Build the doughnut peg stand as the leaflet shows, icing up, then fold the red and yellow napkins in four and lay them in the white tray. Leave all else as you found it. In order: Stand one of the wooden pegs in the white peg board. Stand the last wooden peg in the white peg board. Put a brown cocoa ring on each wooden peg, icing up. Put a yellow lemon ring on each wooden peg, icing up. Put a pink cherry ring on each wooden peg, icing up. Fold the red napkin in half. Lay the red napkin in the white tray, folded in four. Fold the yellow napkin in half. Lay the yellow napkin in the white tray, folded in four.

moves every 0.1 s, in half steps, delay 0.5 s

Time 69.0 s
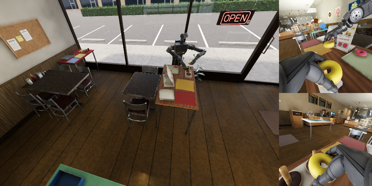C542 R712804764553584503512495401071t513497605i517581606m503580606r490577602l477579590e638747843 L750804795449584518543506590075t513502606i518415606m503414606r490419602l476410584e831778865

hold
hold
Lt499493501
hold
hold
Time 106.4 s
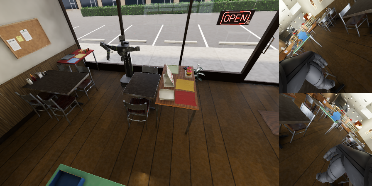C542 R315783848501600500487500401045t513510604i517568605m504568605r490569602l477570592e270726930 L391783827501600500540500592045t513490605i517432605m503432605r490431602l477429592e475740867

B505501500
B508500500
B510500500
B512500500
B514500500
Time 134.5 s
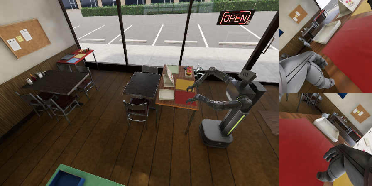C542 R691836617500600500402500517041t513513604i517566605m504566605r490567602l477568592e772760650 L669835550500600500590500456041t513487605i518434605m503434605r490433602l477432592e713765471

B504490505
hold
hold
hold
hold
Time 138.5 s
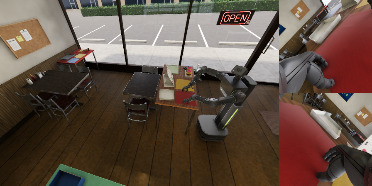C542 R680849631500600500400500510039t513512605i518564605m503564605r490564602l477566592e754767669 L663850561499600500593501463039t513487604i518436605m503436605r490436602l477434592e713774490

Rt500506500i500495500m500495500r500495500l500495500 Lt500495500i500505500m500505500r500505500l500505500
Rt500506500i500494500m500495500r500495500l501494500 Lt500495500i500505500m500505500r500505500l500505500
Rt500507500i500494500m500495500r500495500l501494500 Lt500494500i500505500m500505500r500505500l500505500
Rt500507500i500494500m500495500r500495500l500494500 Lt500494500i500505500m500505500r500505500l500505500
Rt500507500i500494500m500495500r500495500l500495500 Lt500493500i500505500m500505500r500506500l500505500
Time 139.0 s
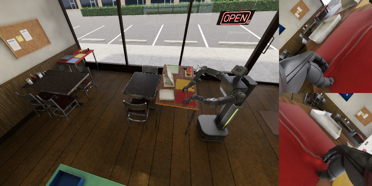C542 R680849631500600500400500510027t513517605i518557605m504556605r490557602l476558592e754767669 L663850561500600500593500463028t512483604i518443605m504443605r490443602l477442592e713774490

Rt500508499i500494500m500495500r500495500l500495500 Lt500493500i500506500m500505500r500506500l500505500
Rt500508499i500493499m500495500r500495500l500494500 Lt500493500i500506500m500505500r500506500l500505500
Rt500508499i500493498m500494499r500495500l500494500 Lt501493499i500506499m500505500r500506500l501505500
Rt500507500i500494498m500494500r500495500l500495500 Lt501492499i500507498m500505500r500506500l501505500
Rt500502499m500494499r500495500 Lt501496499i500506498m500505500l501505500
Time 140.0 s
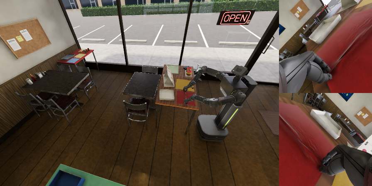C542 R680849631500600500400500510002t512529605i518543606m503543606r490542602l476542592e754766669 L663849561500600500593500463004t512473605i518457605m504456606r490460603l477457592e713774490

hold
Lt501489497
hold
hold
R503492501t503517494i499491496m501495498 L500494496t502486495i500507497m501504498
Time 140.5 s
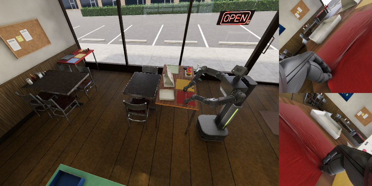C542 R680849631500600500400500509000t512531605i518542606m503542605r490538602l476540592e754767669 L663849562500600500593501463001t512471605i518459605m503457606r490462603l477460592e713774490

R503478501t503519493i499490496 L500480496t502483494i499508497m501505498
R502454499t503519493 L501456497
R502434499m500494497 L503436497t502484494
R504432499t502519493i497490496m500493497 L504432499i499510496m500505498
R504446499 L503444497i500510496
R502468499t502520492i497489495 L501466497
Lt502484494
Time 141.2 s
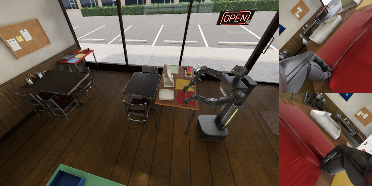C542 R680848631500600500400500510000t512532605i519542605m503543606r490538602l476540592e755766669 L663848561500600500593500463000t513467604i518457605m504459605r490462603l477460592e713773489

R501494497
hold
hold
R494484500 L494484500
R481466505e491478493 L482466503
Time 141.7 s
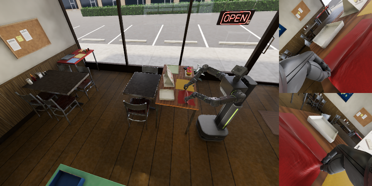C542 R680837631500600500400500510000t512532605i519542605m502542606r490538602l476540592e758762671 L663837561500600500593500463000t513466604i518457606m503460605r490462603l477460592e713767487

R461436511501502502500e491478493 L462436506e496466519
R447412514e482458486 L448412509e498458529
R438392517 L436392512e498450533
R432384518 L432386513
R430386518 L430386512
R430396518 L430398512502500499500
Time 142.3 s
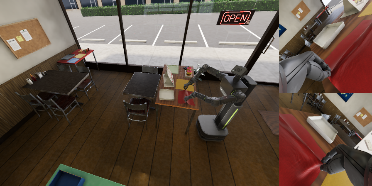C542 R679835631500600500400500510000t512532605i520542605m502542606r490538602l476540592e758760671 L662835562500600500593500463000t513466604i519457606m503460605r490462603l477460592e713766487

R434436517 L432436511
R444480515 L442482510501500502500
R472526506501500504500 L472526504501500504500
R510552498503500507500 L509552495503500507500
R553564488502500512500e529520525 L552562484504500511500e497508443
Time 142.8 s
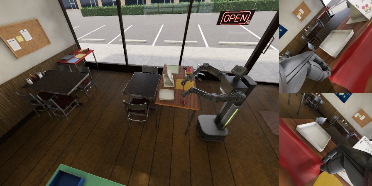C542 R666814635500600500401500510000t512532605i520542605m502542606r490538602l476540592e754751668 L649814565500600500593500463000t513465604i519457606m503460605r490462603l477460592e713757494

R586564480503500514500 L586564473505500513500
R606566474503500518500 L604566471506500517500
R610570473502500523500 L610574468507500519500
R607578472502500527500 L607580472509500524500m500505498
R603580471501500530500 L606584474513500527500
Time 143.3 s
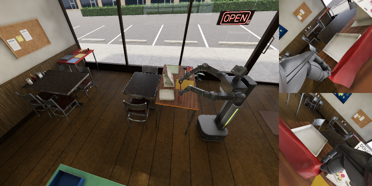C542 R656811638499600500401499510000t512533605i520542605m502542606r490538602l476540592e749751664 L639810567500600501593501463000t513465604i519457606m503460605r490462603l477460592e712758502

R599582473501500532500 L600584476513502529500
R593580475502498533500 L594582477514502531500t502488495i498510496e523590448
R585578476504498537500 L586580480515502533500i498509496m501501498r500496500l500496500e526596462
R578574479502498538500 L578578481515500535500e529594470
R569564480502498533500 L571566484513500529500t502489495
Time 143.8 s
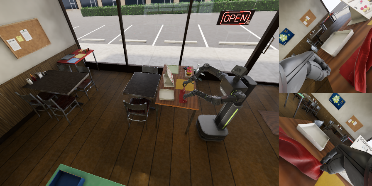C542 R674825634485599503402485511000t512533605i520542605m502542606r490538602l476540592e761759673 L657824562486599505592515464000t512462603i519458605m503461605r490462603l477460592e714761484

R562550483502498527500 L563552485511500524500t502492497i499508497m500501499r500498500
R546530485500498517500t502512496i498495498m501499498r499504501l499504500 L549532488508500516500t501498498i500502499m500497500r500496500l500496500
R531516490500500511500t501499499i499505500m501508500r500509500l499510501e496514495 L533518492t500509500i500493500m500492501r500490500l500493500
R517506494t501490500i498510500m501514499r500516500l499516501e495504498 Lt500516501i500487501m500483502r500488500l500489500
R507500497t501488500i499514500m501514500r500512500l501516500 Lt500516502i500487501m499487502r500492499l500489500
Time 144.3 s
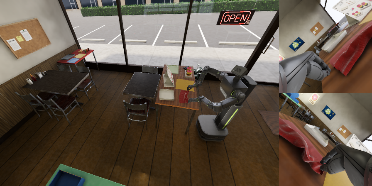C542 R692842629462592505408461510000t512533605i520542605m502542606r490538602l476540592e771772677 L675841558464592514586538466000t512462603i518458606m503461604r490460602l477458592e718780474

Rt500489500i499513499m500509499r500507499l501510499 L504498499i500491500m500491500r500493500l500492500
R502496499t500492500i500507500m500503500r500505500l501504499 Ll500495500
Rt500492501 L502496499t500505501
R502496499t500492501 Lt501505501i500500499
Ri500499500
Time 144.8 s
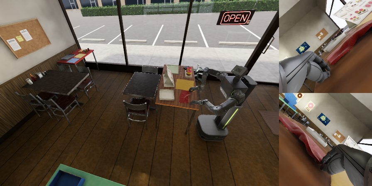C542 R701848627450586505414450509003t512532604i519546605m503549606r489546602l475549593e772778677 L683848556454587519581550468004t512468603i518452606m503452605r490450602l477450592e722789471

Rr500501500 L501498497
Rt500494501 Lt501504501
Lt500504501
hold
Rt499495501
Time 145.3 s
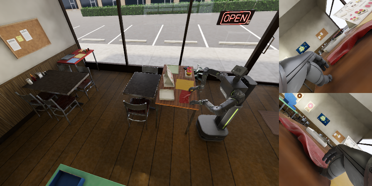C542 R701848627450586505414450509021t513524604i518557605m503557605r489556602l476558592e772778677 L684848556454587519581550468021t512477604i518443606m503444605r490443602l477441592e722789471

hold
Rt499495502 L502500499
R502492499 L502492499
R502482499 L502482499
R500466496t499488500i500506500m500506500r500506500l500506500 L502458493498502501500t499510500i500494500m500494500r500494500l500494500e495470487
R501448491500498500500t500487499i500512500m500512500r500510500l500512500 L504430483496506500500t500511499i500489500m500488500r500490500l501491500e496446472
R502444482501496497500i500513500m500513500r500513500l501513500 L506406466493512498500t500511499i500487500m500487500r500489500l501489500e504422449
R502454471502492495500t501495499 L506392444490518495500t500506500r500490500l501493500e519402426
R500466461502490493500t500499500 L509386428485522495500l500496500e537390407
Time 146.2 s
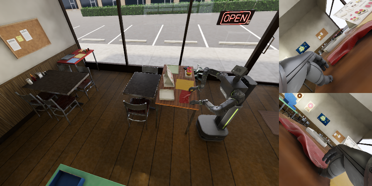C542 R701847627450586505414450509023t513521605i518557605m503557605r489557602l476558592e773778677 L684847556454587519581550468024t513479605i518443605m503444605r490443602l477441592e722789471

R500476455502490493500t500501500l500501500 L512384418483526494500l500497500e554388402
R498480449501488491500 L513386411482530492500
R494482445503488490500 L518390407482532492500l500499500
R486484435504484488500 L525398403483536489500
R479484422503482486500 L531408398483538489500e623430412
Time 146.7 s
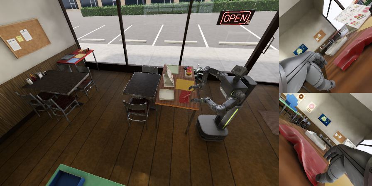C542 R701838624452587505413451507050t512507605i518570605m503570605r489570602l477572592e775774678 L684831549457588518579547460049t512492604i518430605m503430605r490431602l477430592e723778463

R471484408504478483500e413486458 L540426399486542491500e629464418
R465488393505476481500e399482444 L551450405488544492500e624504431
R463492386505474479500e395478433 L560480421490546491500e605534445
R464496383505474479500e399478427 L568512442490548491500e581550460
R473498390504474481500e412480427 L572536464490548491500e556548474
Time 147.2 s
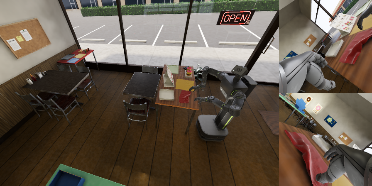C542 R699835613458591502409458498050t512508605i518570605m503571605r489571602l477573592e768773676 L688809530465593514570535438050t512492605i518430605m503430605r490429602l477427592e738756443

R484500403504478483500 L572554485488550492500e529538487
R497500420503480486500 L569562501488548492500e506524498
R506502431502484489500 L564564516488548492500
R515502443502486489500 L561562526489548494500
R521502449500488489500 L557558532489548494500
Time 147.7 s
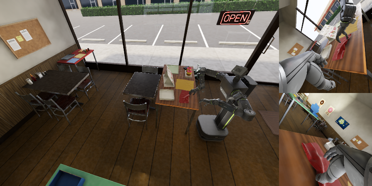C542 R692833590471596499406471481050t512508605i518570605m503571605r489571602l477573592e749770665 L699804513476596514549524416050t512492605i518430605m503430605r490429602l477427592e762756429

R528502455501488491500 L555552537489548494500
R534502461501488491500 L552548540489548494500
R540502465503488490500 L551544545492548495500
R544502468503488490500e486494480 L550542547492548495500
R547500471503488490500e487488482 L549536550492548495500
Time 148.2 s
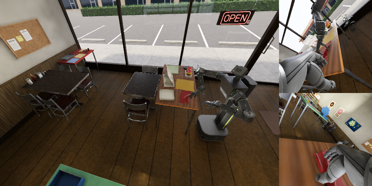C542 R692834574481598498407481468050t512508605i518570605m503571605r489571602l477573592e737767653 L713816515486598513518515403050t512492605i518430605m503430605r490429602l477427592e765761427

R550500474502486489500 L549532550490548495500
R556498478502486489500 L548528552490548495500
R559498481502486489500 L547524555490548497500
R562498483502486489500 L547522555490548497500e419496574
R560498483502486489500 L545520556492546497500
